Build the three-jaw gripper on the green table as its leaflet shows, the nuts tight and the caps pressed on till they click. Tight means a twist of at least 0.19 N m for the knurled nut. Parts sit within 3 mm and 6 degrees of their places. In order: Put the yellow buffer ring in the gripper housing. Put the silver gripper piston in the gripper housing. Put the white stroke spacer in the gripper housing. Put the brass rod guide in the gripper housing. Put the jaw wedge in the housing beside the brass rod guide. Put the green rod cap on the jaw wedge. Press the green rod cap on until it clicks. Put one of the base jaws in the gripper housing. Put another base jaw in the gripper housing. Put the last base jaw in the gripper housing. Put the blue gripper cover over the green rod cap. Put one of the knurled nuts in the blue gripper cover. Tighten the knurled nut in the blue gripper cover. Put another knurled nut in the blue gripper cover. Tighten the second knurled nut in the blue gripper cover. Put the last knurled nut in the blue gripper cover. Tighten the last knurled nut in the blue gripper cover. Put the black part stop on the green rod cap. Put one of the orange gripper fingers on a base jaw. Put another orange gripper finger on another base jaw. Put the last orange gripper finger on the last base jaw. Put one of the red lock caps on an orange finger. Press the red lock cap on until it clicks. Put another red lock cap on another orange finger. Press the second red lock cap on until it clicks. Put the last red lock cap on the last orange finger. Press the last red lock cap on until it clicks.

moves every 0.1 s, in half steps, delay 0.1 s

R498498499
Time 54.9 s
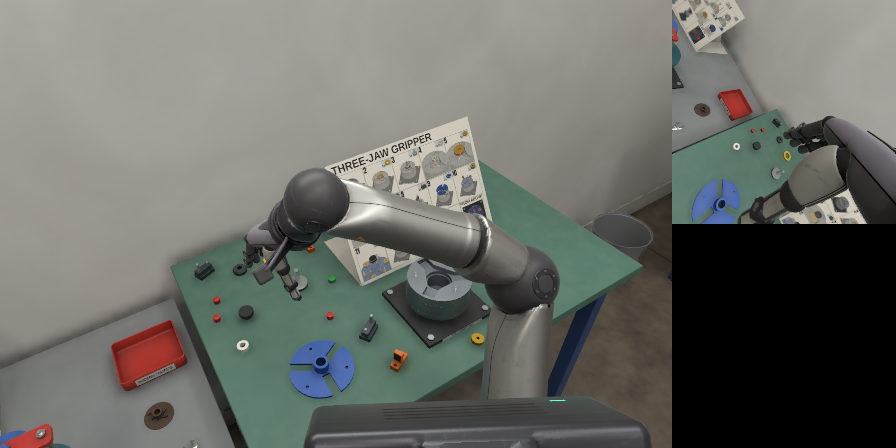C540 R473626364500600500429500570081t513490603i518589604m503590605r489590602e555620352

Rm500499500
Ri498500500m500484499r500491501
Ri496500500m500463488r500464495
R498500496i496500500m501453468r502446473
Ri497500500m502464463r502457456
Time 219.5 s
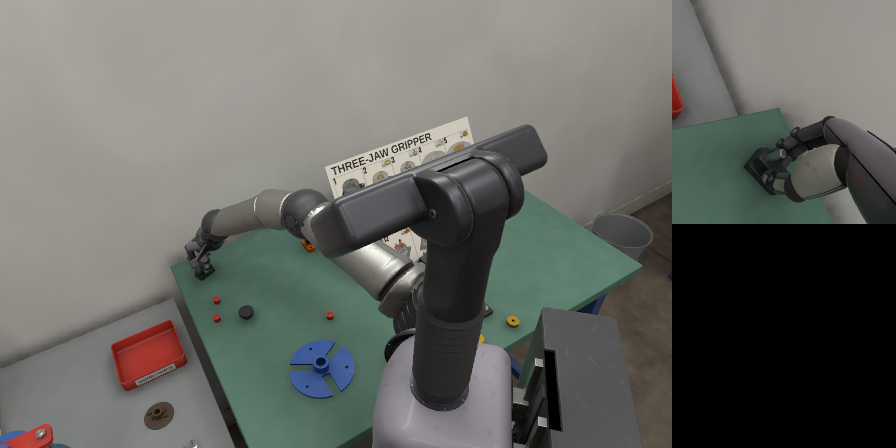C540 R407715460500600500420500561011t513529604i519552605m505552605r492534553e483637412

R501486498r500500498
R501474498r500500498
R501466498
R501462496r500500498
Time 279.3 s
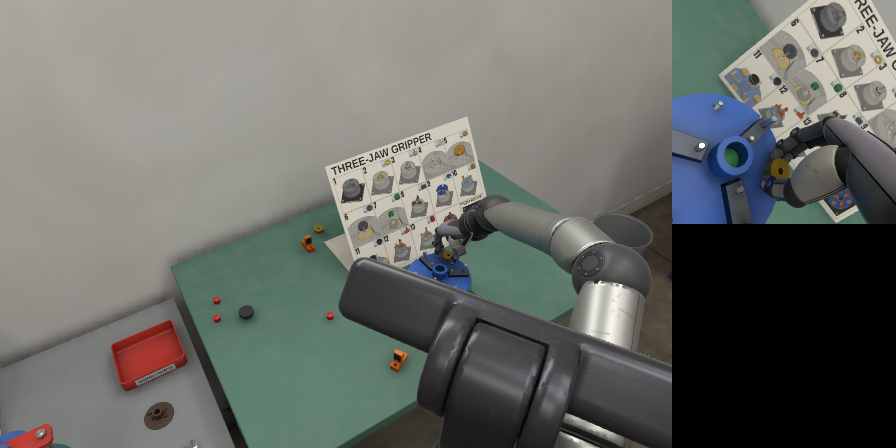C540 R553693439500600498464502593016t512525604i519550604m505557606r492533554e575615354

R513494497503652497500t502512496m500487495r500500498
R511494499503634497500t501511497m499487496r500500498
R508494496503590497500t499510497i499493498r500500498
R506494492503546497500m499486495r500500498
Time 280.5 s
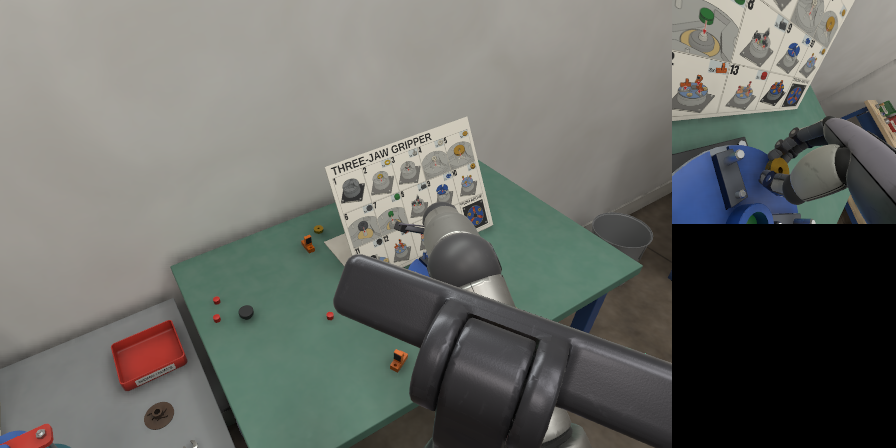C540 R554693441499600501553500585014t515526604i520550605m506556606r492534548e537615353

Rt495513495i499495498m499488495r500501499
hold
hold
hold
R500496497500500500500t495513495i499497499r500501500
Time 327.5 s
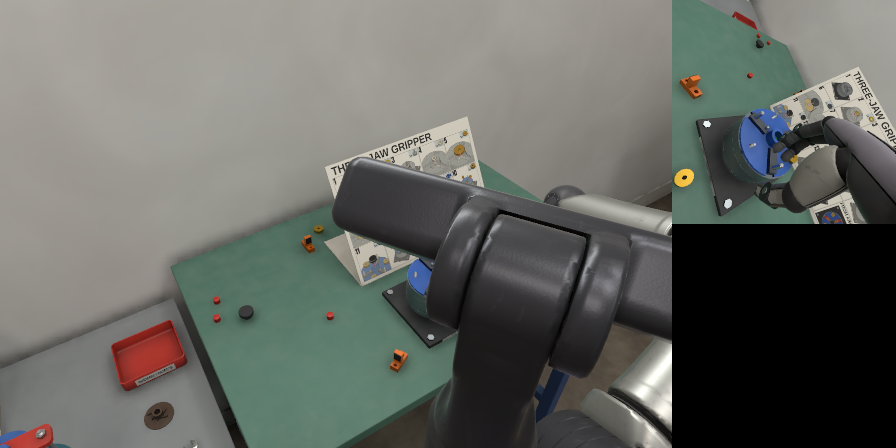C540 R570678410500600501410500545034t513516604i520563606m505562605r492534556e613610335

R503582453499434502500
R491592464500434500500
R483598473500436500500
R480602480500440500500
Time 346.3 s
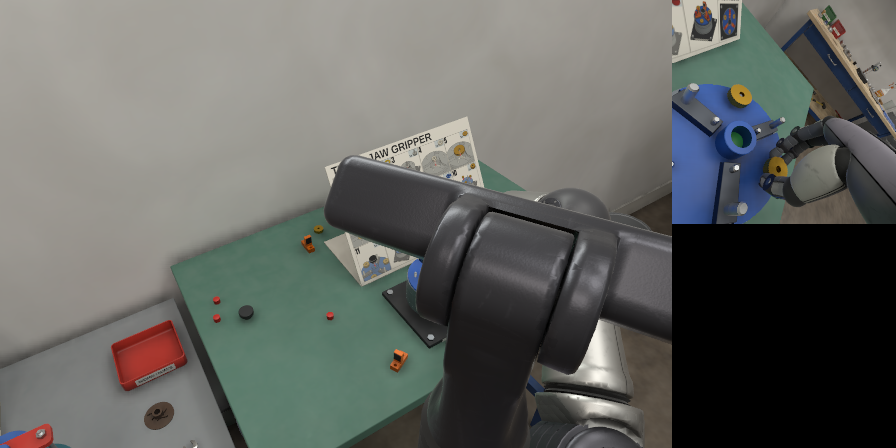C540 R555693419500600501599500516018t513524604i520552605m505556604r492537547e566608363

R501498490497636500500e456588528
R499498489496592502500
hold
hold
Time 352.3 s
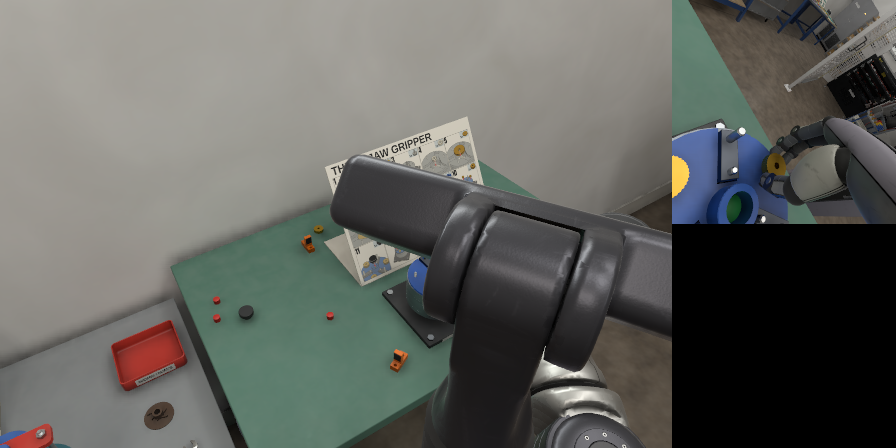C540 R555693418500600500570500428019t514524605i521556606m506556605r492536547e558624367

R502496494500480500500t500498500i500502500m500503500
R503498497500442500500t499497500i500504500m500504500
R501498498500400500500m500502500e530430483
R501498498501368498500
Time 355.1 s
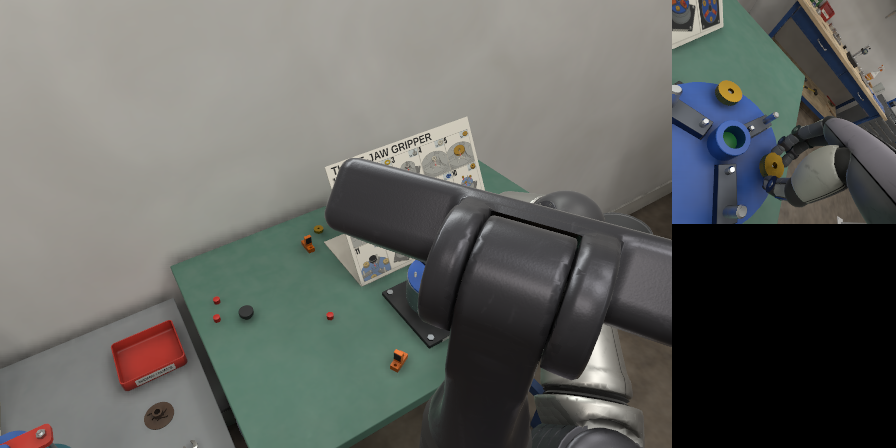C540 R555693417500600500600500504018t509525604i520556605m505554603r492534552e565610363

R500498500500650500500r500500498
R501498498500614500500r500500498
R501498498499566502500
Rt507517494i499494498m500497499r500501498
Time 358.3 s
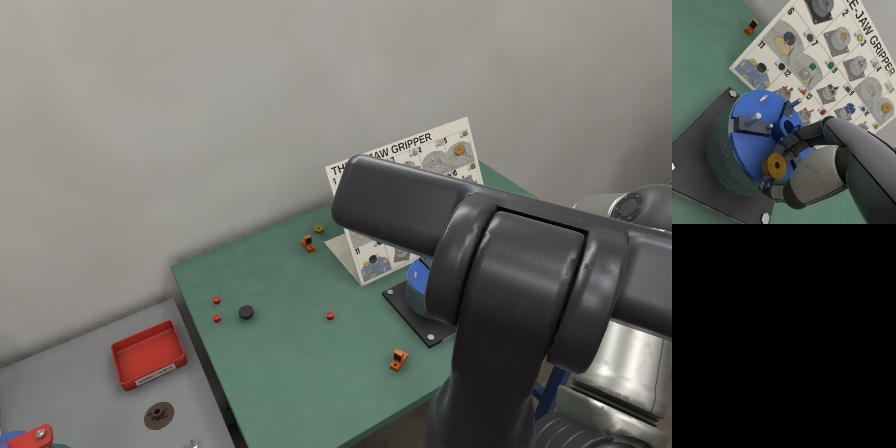C540 R555693417500600500471500596021t513524604i520558605m505558605r492534554e588596349

R498498499500598500500t501514496i499492498m500492497r500500498
R498496499500632500500r500500498
R498496499503646500500r500500498
R500496500501650498500t502514496r500500498
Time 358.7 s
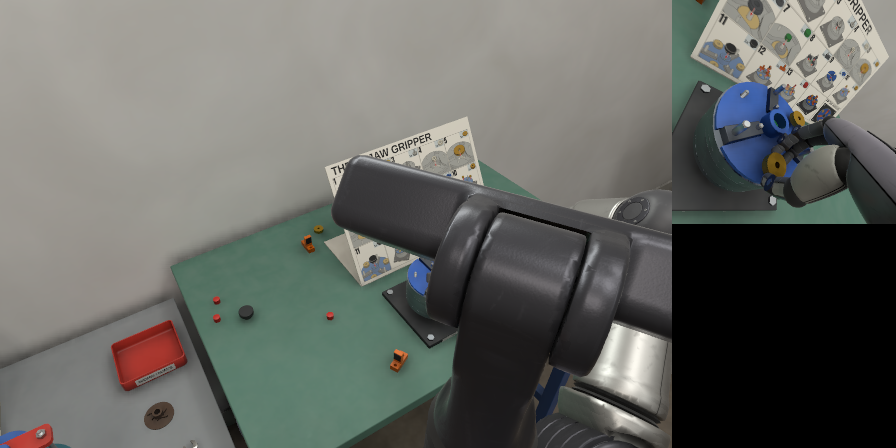C540 R555693417500600499524501597019t512525604i520557605m505557605r492534552e585599353

R500496500501652498500
R501498498501652498500r500500498
R501498498501652498500e416554544
R501498498500652500500
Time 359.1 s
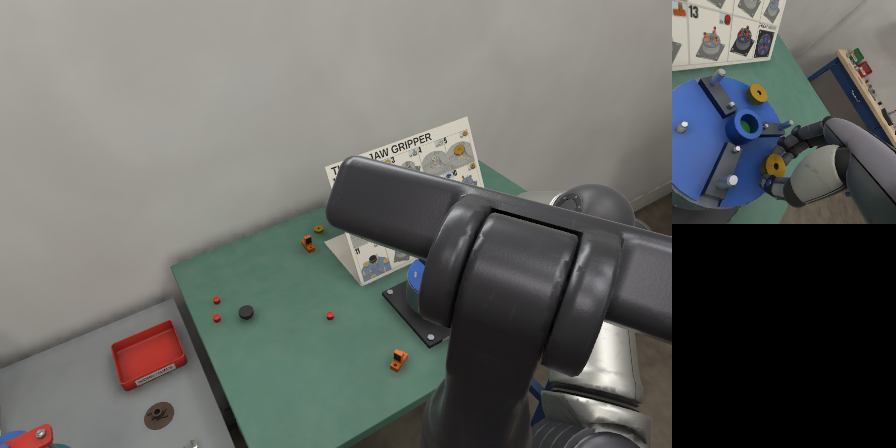C540 R555693418500600500590500544019t512524604i520555605m505556604r492534549e569604360

R501498498500652500500t502517495i499495499m499495499r500501499
R503498497498652499500e447594532
R501498496498646499500
R501498496499608502500m500495498r500501499
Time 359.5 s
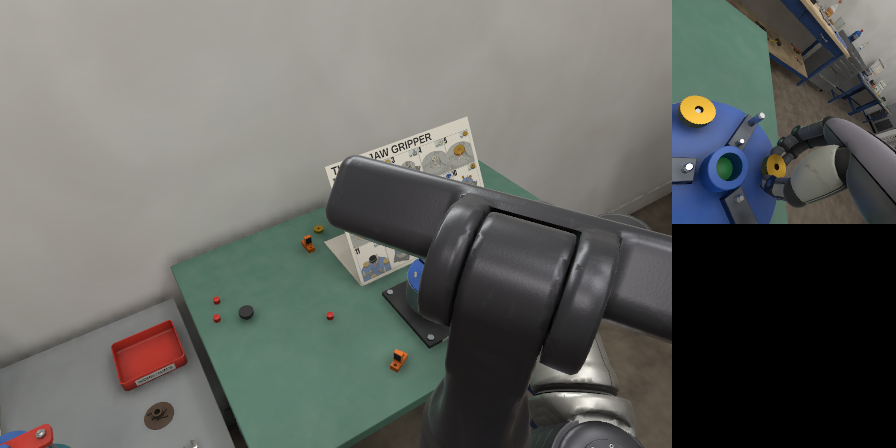C540 R555693418500600500592500460019t512524604i520556605m505556605r492534548e560618366

R502498494500562500500
hold
hold
Rr499501499
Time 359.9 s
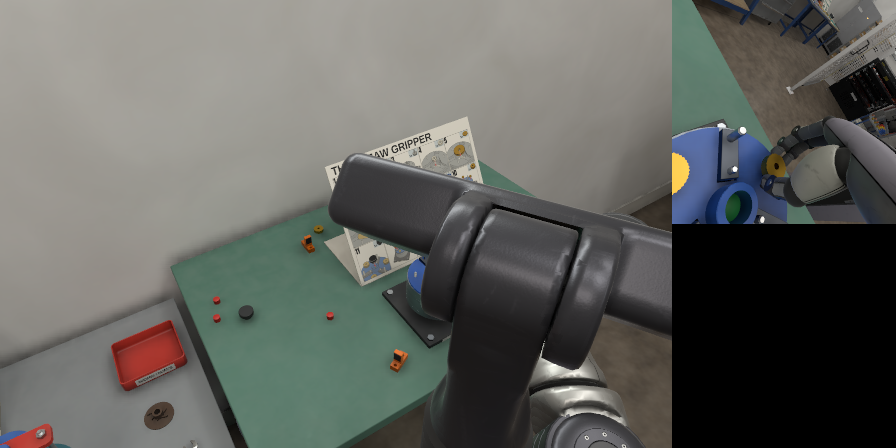C540 R555693418500600500571500429019t512524604i520556605m505555605r492535547e558623367

hold
R498496496
hold
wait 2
R503498497t501511497i499496499m500497499
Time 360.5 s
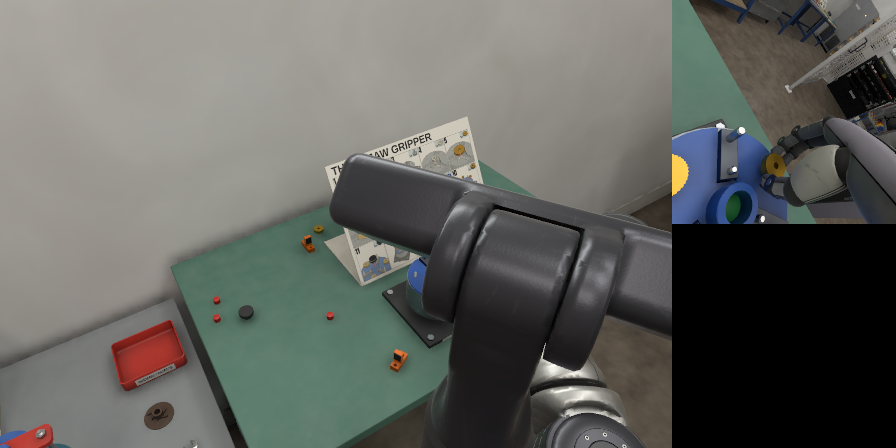C540 R555693418500600500570500429019t513524604i520556605m505555605r491536546e557624367

R504498495500496500500t500502500i500499500m500499500
R504498495500492500500t500499500i500501500m500501500
R503498497500482500500t500498500i500503500m500503500
R504498498500442500500t500498500i500503500m500504500
R503498500502400501500m500502500e527428486
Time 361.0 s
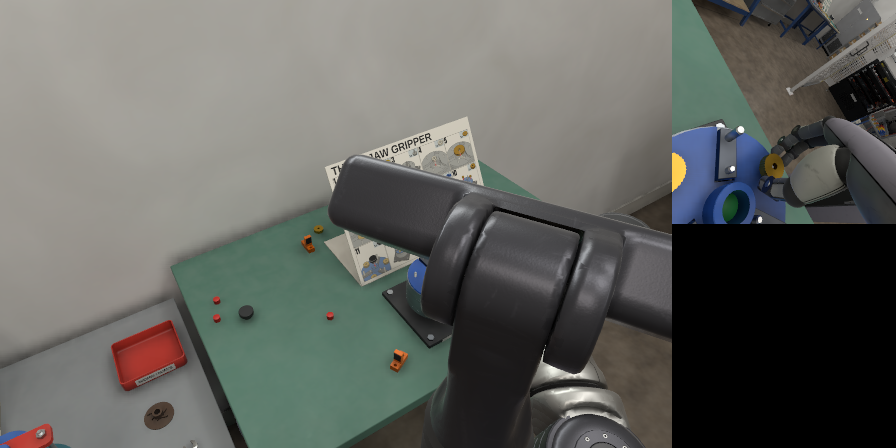C540 R555693417500600499575499434024t513521605i520558605m505557605r491536546e558621366

R501498498502368501500
R498496496500354500500t500500499e551412470
R497496495500350500500
R497498495500348500500t499501499e569432461
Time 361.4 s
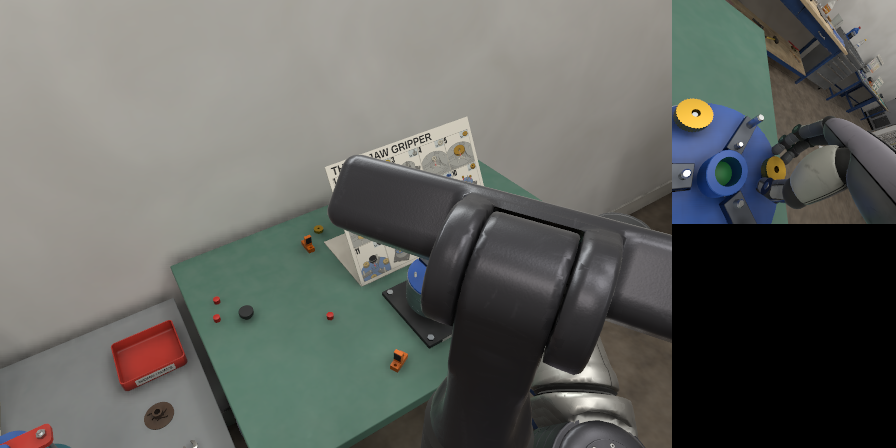C540 R556693418500600500600500500027t513519605i520559605m505559605r491536546e566607362

R497498495500348500500
R495498493500350500500t499502500e590460455
R495498493500350500500e598474452
R497500495500350500500t499502500e601490451
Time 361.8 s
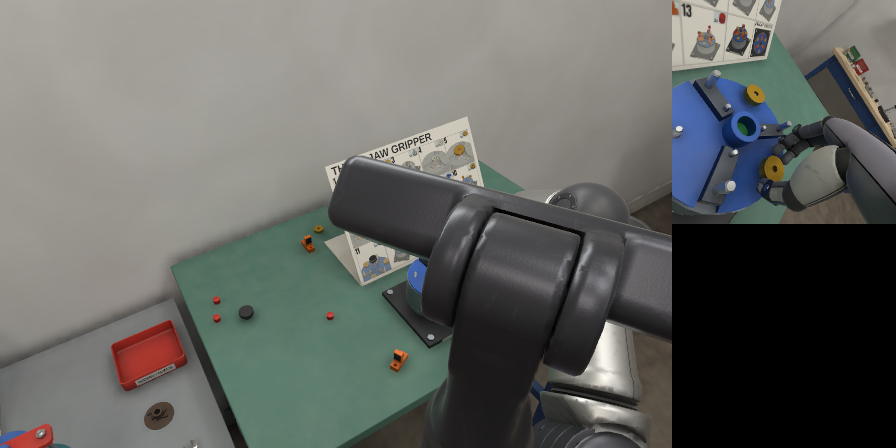C540 R555693418500600500565500576027t513520604i520559605m505559605r491536546e579599355

R497500495500352500500
R498500493500358500500t500502501i500496500m501498501r501498509
R498498496500394500500t501503501i500495500m501496501
R500496500502440501500t501504500i500497500m500501500
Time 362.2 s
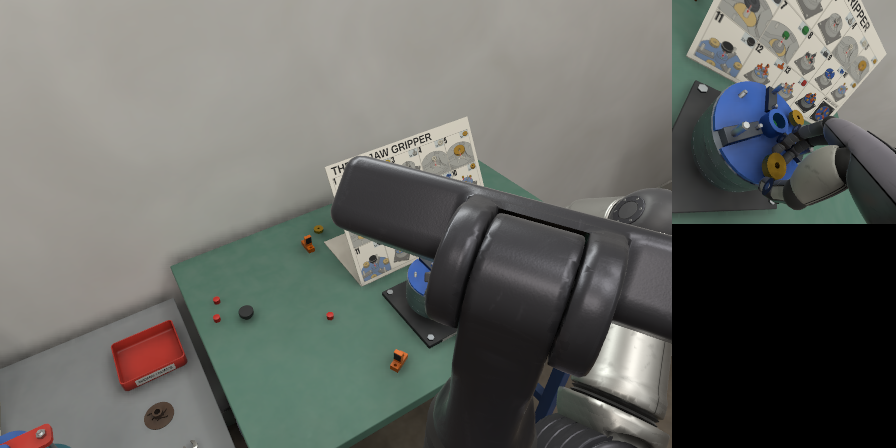C540 R555693417500600499487501599024t512522605i520559606m505558606r492534551e589597349

R498496499502480501500t500505500i500500499
R498498499500508500500t500506499m500501499
R498498499500552500500i499495499m500494499e520520501
R500498500500598500500t502511497i499491499m500491498r500500498
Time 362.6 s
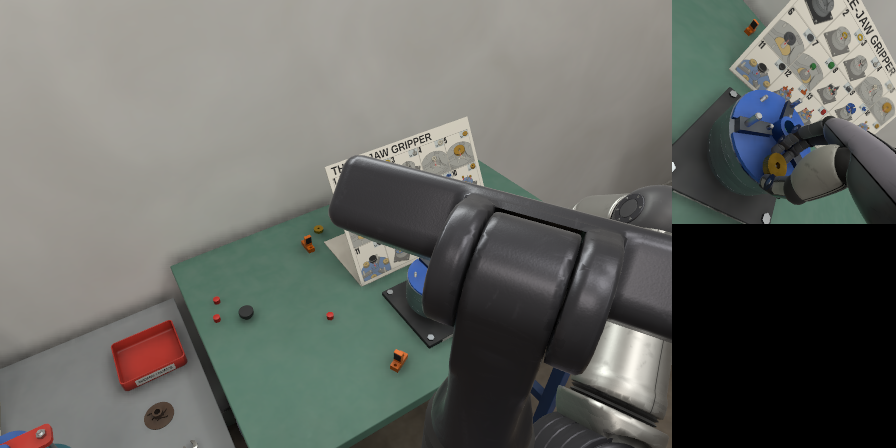C540 R555693417500600500474500597021t512525605i520558605m505559605r492534555e589597349

R499498502500632500500t502516495i498488498m500489497
R500496500501646498500t503516494r500500497
R500496500501650498500t502518494
R498498499501652498500r500500498
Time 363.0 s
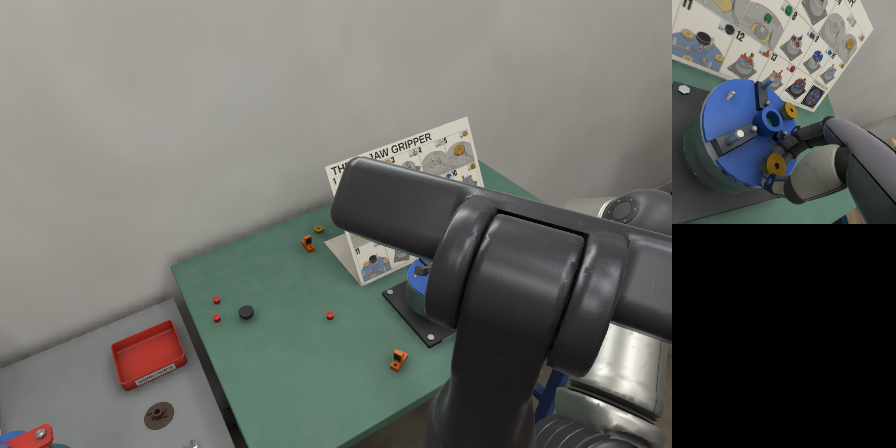C540 R555693418499600499544501590018t512524605i520555606m505555605r492534553e581600355

R500498497501652498500r500500498e408538548
R500498497500652497500
R501498498498652499500r500500498e428570542
R501498498498652499500
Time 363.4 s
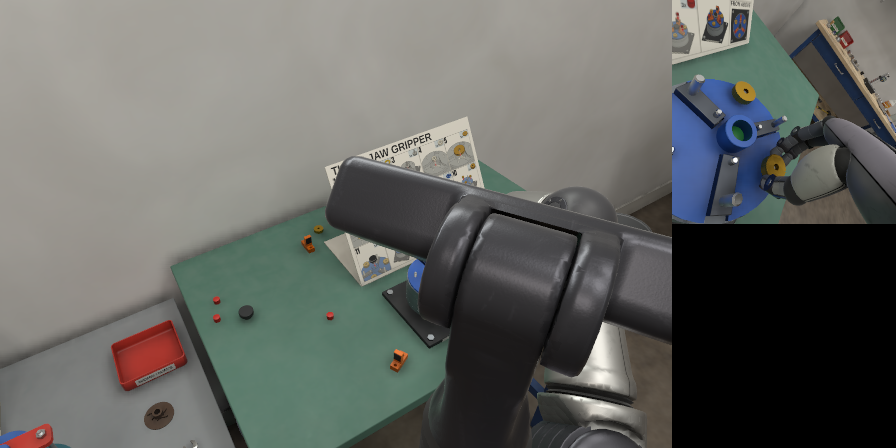C540 R555693418500600500597500524018t512524605i520554605m505555605r492534551e567607362

R501498496500652500500r500500498
R501498496500646500500
R501498496500608500500
R501496496500562500500t504519494i499493498r500501499
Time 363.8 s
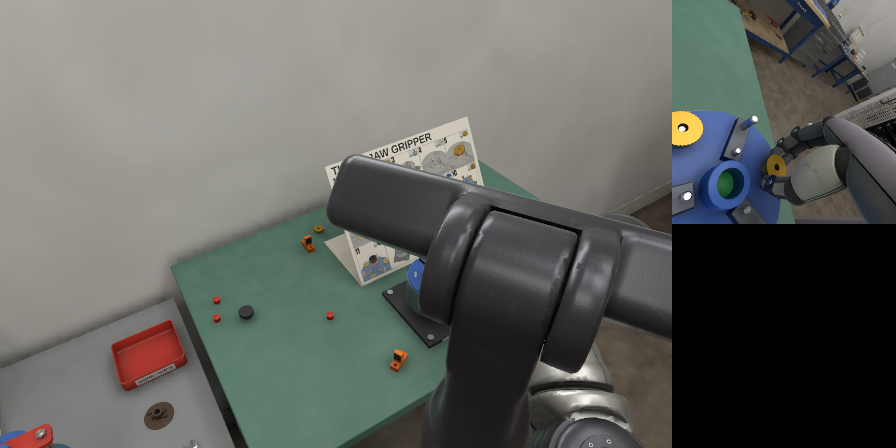C540 R555693418500600500582500442018t511524605i520554605m505555605r492534549e558621366

R501496496
hold
Rm499494498r499501499
hold
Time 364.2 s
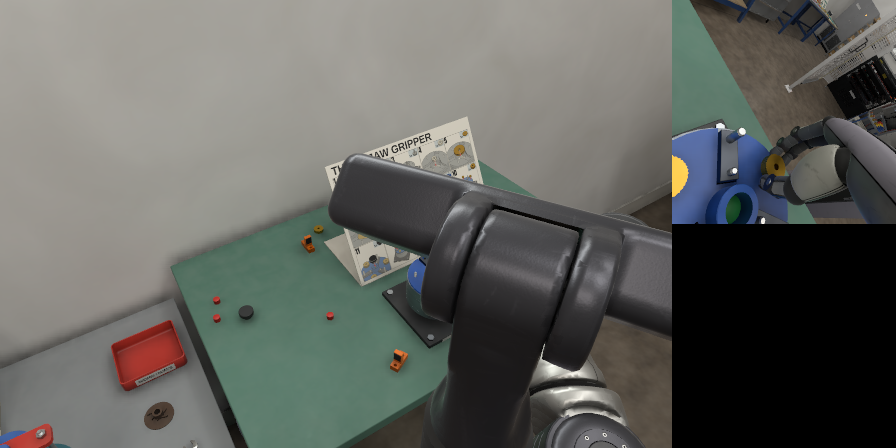C540 R555693418500600500570500429018t513524605i520554605m505555605r492535548e557624367

Rt501511497i499496499m500497499
R503498497500498500500t500501500i500499500m501500500r501499501
R503498497500496500500t500499500i500501500m501501500
R501498498500490500500t500498500i500503500m500503500e510500498
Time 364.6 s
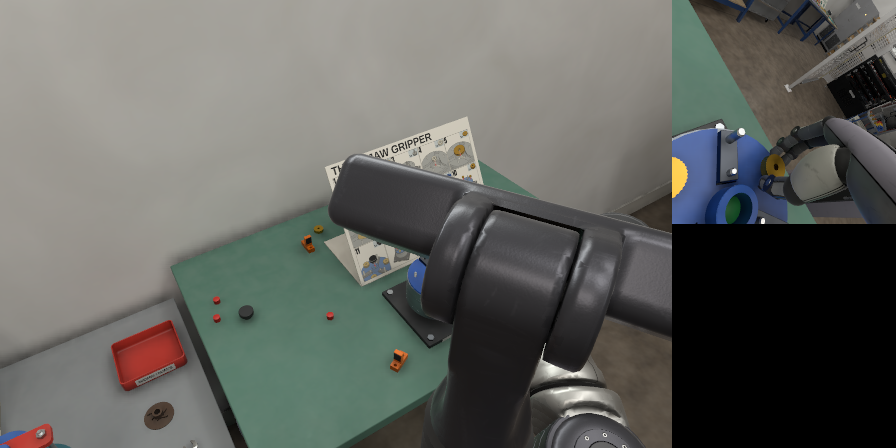C540 R555693418500600499570500429021t513521605i520555606m505555605r492535548e557624367

R501498498500468500500t500497500i500504500m500504500
R500498500500424500500t500496499i500504500m500504500r500500501
R498496499503386500500t500497499m500502500r500499504
R497496497503360500500t500499499r500499505e546408473
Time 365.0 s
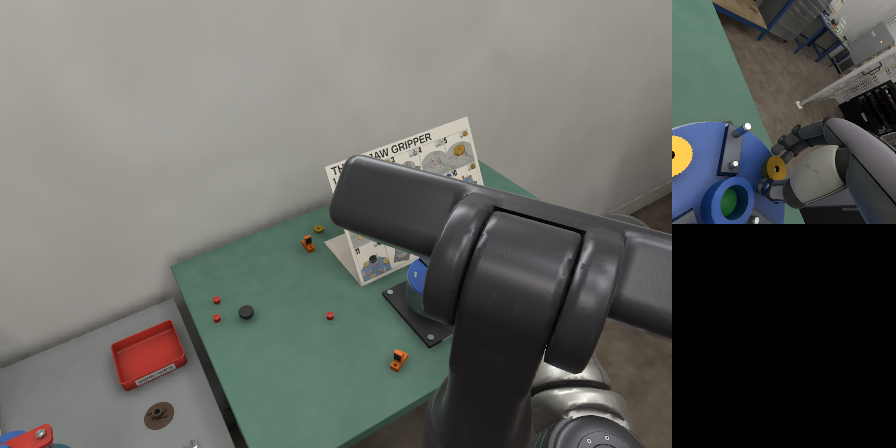C540 R555693418500600500590500457029t513518605i520559606m505559605r492535549e560617366

R497496495500352500500t500501500r499499505
R497498495500350500500e568426463
R497498495498350499500r500500502
R497498495500350500500e584450456
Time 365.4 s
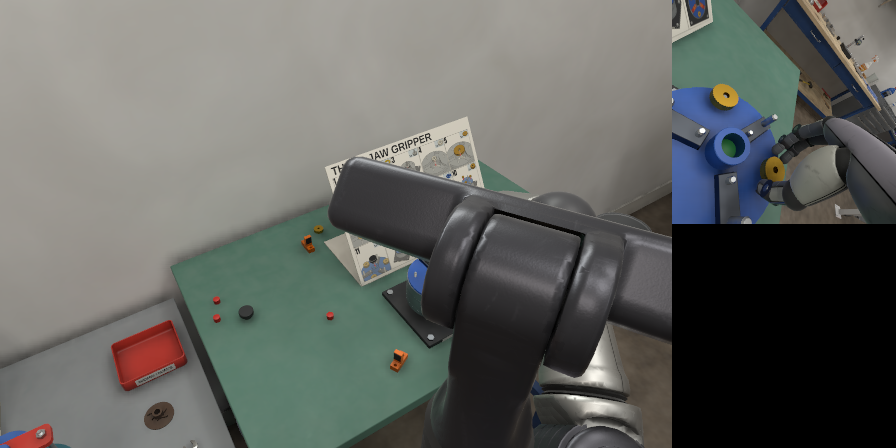C540 R556693418500600500592500540029t513518605i520560606m505559605r491534554e570604360

R495498493500348500500t500501500r500500501
R495498493499348502500
R496498492500350500500
R498500493500352500500
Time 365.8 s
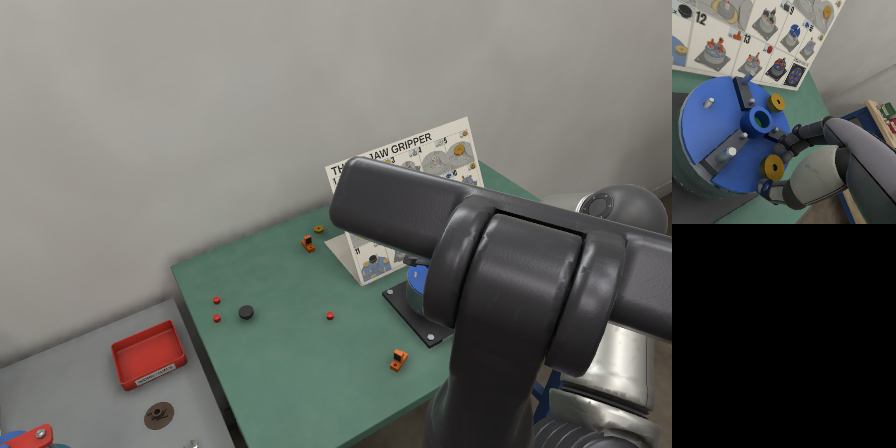C540 R555693418500600500529500596028t513519605i520560606m505559605r492534555e585598352

R500500494500372500500t500506500i500494500m500495500
R498498499502414501500
R499496502i499499500m500500499
R498498499502490501500t500505500i499500499m500502500
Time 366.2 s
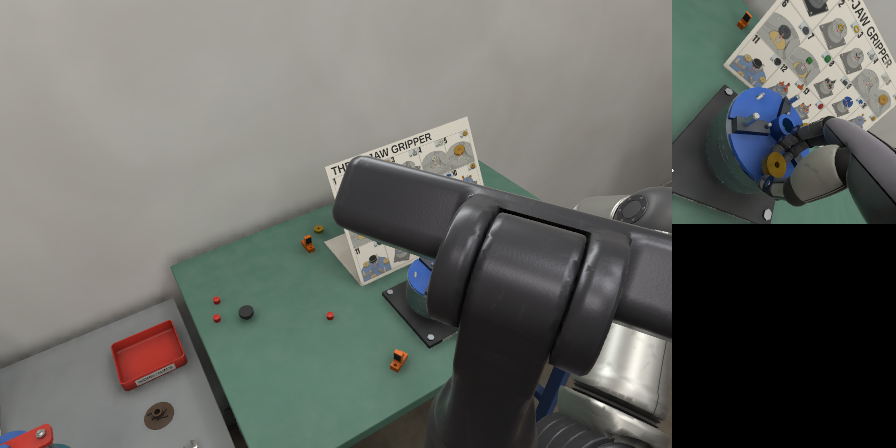C540 R555693417500600500472500596021t513523605i520557606m505557605r491534555e588596349

R498498499500524500500t500503499i499495499m500498499
R498498499500572500500t501508497i499491498m500493498r500500499
R499498502500614500500t501511496i499490498m500490497r500500497e490522521
R500496500501640498500t502512497
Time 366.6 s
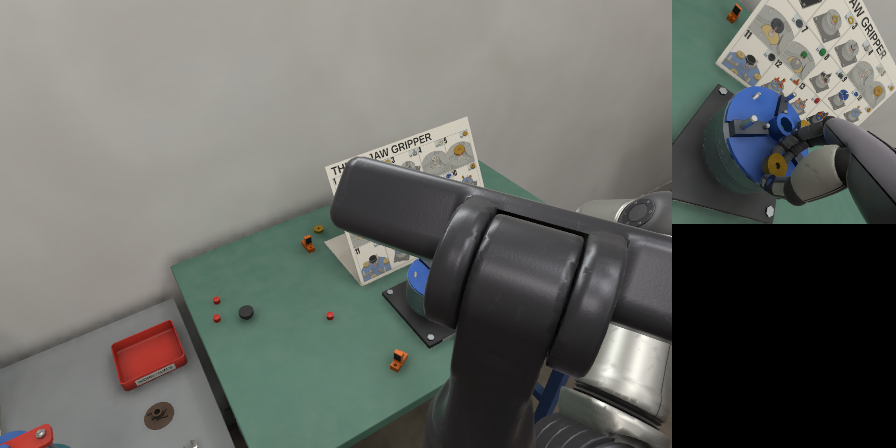C540 R555693417500600499502501600019t512524604i520556606m505556605r491534554e590599350

R500496500501650498500t502514496i499491498
R498496499501652498500t502517495r500500498
R500496497501652498500t502519494i499492498r500500498e408530548
R500496497501652498500r500500498
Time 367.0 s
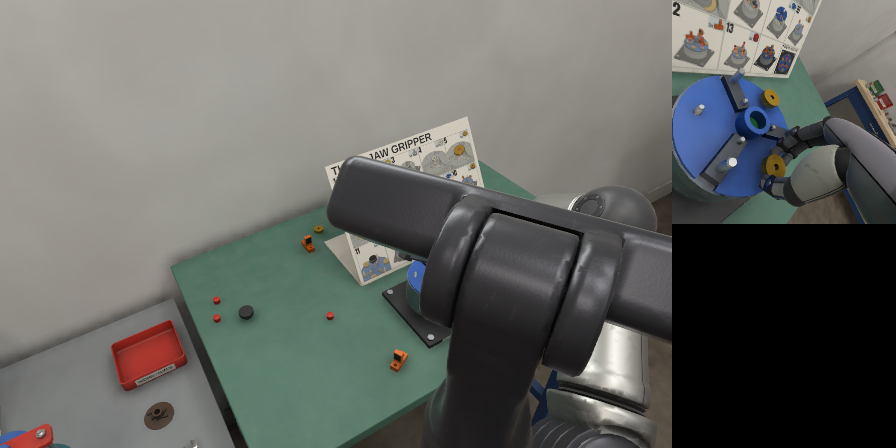C540 R555693418499600500577501564018t512523605i521554606m506555605r492534551e576602358

R500498497500652497500t502518494r500500498
R500498497498652499500e428572539
R500498497500652500500t503518494r500501498
R501498498500652500500
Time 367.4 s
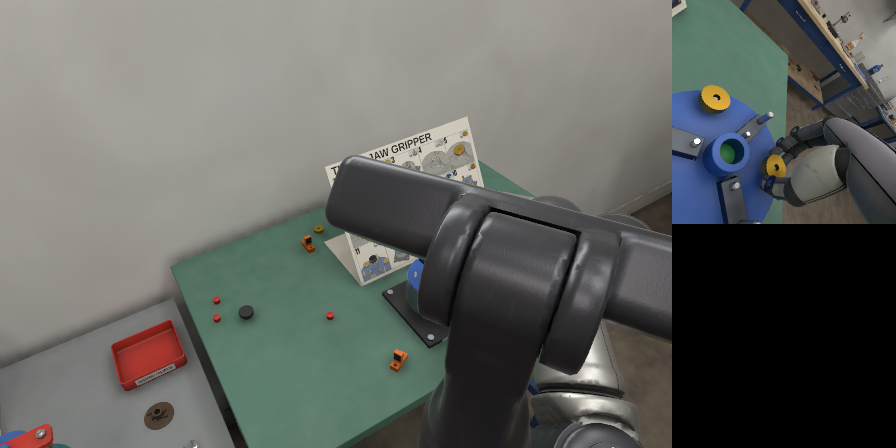C540 R555693418500600500598500482018t511523604i521554605m506555605r491534549e563612364

R501498496500634500500
R501496496500588500500
R501496496500544500500t504518494r500501499
hold
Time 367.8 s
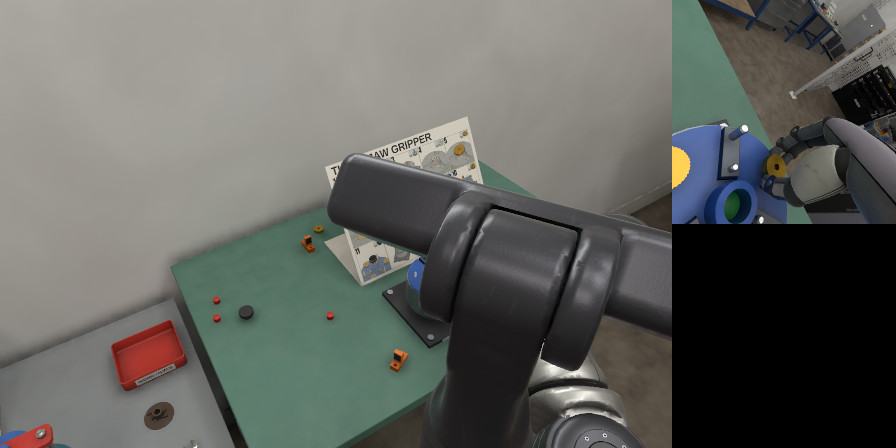C540 R555693418500600500571500430018t512523604i521554606m506555605r491535548e558623367

hold
hold
R498498496
hold
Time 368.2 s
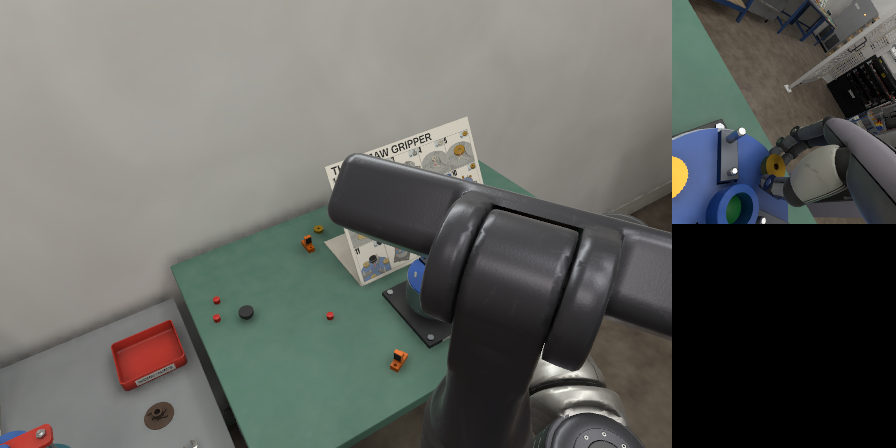C540 R555693418500600500570500429018t513524604i521554606m506555605r491536547e557624367

hold
hold
Rt502517495r500501499
R503496497t501508498i499496499m500497499
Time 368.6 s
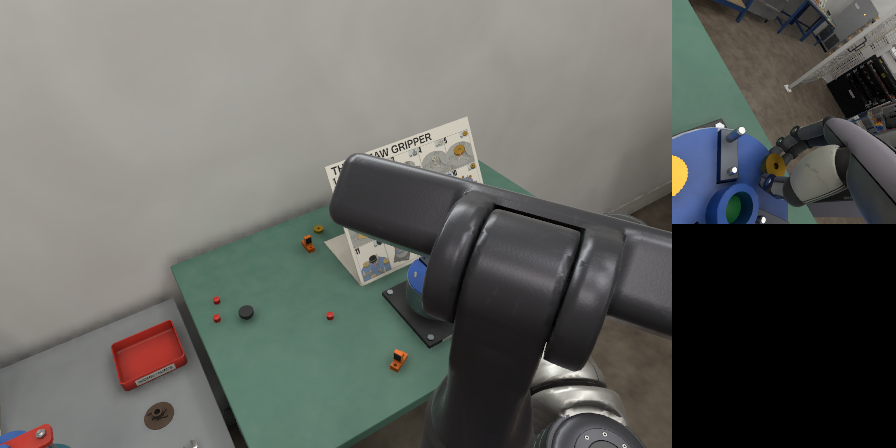C540 R555693418500600500570500429018t514524604i521555606m506555605r491536547e557624367

R504496498500496500500t500499500i500501500m500501500r500499500
R504496498500492500500t500498500i500502500m500502500r500499501
R503496500502482501500t500498500i500503500m500503500
R501498498502444501500t500498500i500504500m500504500
R500498500502400501500m500502500e527428486
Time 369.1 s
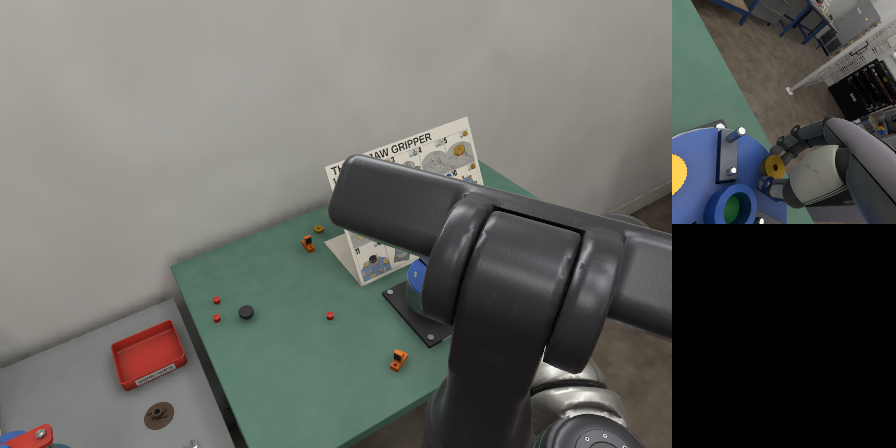C540 R555693418500600500574500433024t513520605i521557606m506557605r491535547e558621366

R498498499500368500500
R498496496500354500500e550410469
R497496495500350500500
R497498495500350500500e570428460
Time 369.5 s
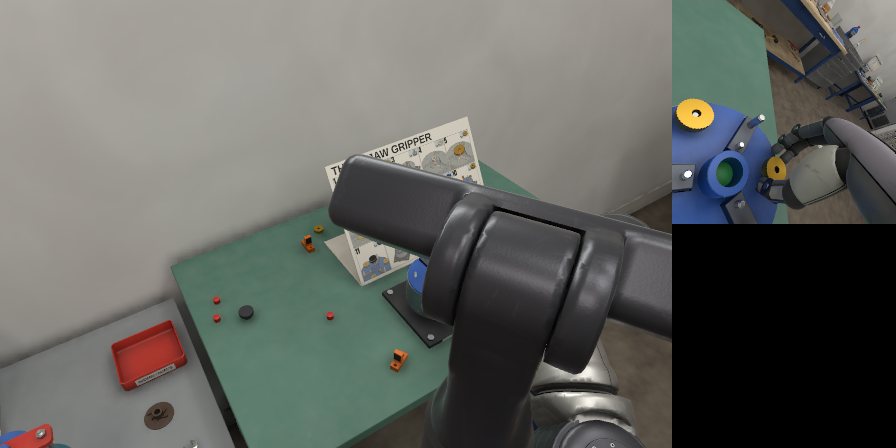C540 R556693418500600500600500499028t514519605i521560606m506559605r491535548e565607362

R495498493500350500500
R495498493500348500500e590458455
R495498493500348500500t499500499e597474453
R498500493500350500500
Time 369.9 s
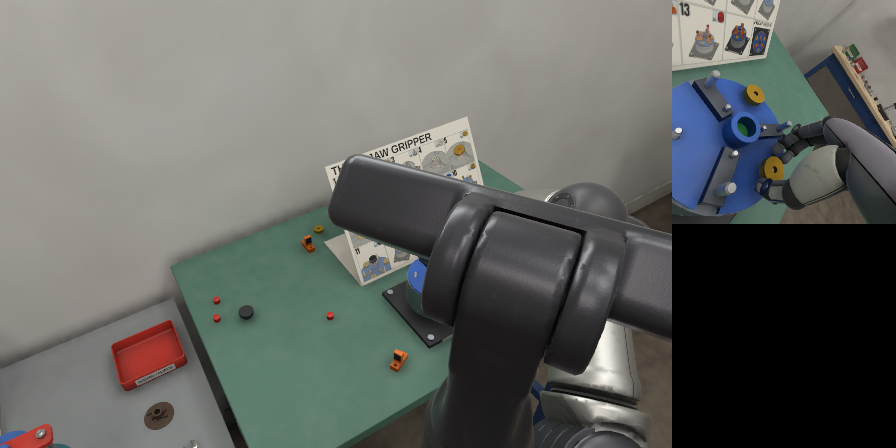C540 R555693418500600500565500576028t514519605i521560606m506559605r491535548e579599355

R498500493500352500500i500501500r500499502
R500500494500358500500t499503501i499495500m500498501r500498508
R498498496500394500500i499493500m500496501
R500496500502440501500t500504500i499493499m499500500
